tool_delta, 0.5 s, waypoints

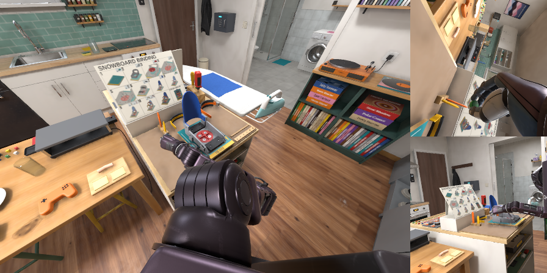R -168 475 441, -12 39 91, -98 -17 -6, 8, tips 12 28 105, 20 49 105, 5 47 105, -8 36 47, -18 35 43. Base. Head -78 46. Camera 613, 0 72 69, 100 0 0

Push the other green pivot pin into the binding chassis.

R496501530512491496492t501514496i499495498m500491496r500499500l500500500 B500500500
